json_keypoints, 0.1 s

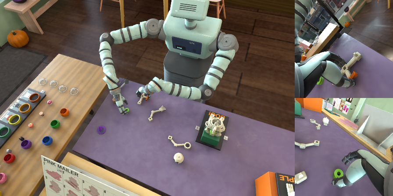R 607 -222 40, -13 31 -94, 92 39 0, 55, tips 13 6 104, 18 73 105, 3 73 105. L 471 -163 14, 0 0 -100, -3 100 0, 45, tips 13 -8 105, 18 -65 106, 3 -65 106. Base. Camera 1125 230 1098, -49 -28 -82, -40 91 -7
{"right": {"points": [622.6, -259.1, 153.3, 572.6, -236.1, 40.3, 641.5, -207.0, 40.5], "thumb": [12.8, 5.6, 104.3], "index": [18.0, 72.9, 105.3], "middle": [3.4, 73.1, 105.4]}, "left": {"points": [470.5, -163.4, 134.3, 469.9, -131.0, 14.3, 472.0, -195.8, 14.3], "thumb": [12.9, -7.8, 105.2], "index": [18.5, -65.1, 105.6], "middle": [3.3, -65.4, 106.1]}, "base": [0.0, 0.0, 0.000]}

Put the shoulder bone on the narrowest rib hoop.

{"right": {"points": [622.8, -259.1, 153.8, 576.5, -234.6, 40.8, 638.0, -208.5, 41.0], "thumb": [12.8, 10.0, 104.3], "index": [18.1, 68.6, 105.3], "middle": [3.4, 70.8, 105.5]}, "left": {"points": [472.1, -160.3, 156.1, 471.3, -135.1, 36.2, 473.8, -185.3, 36.1], "thumb": [13.2, -19.9, 104.7], "index": [18.0, -57.4, 104.6], "middle": [3.4, -61.4, 105.4]}, "base": [-0.1, 0.0, 0.000]}
